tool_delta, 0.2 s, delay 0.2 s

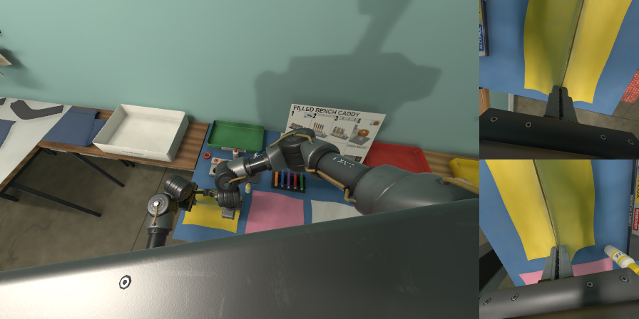R -34 782 212, 1 100 5, 18 -5 98, 3. L -206 782 243, 2 100 5, -18 6 -98, 3. Camera 845, 0 86 51, 100 0 0

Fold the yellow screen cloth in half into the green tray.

R500506457491500500501 L500493457509499500502
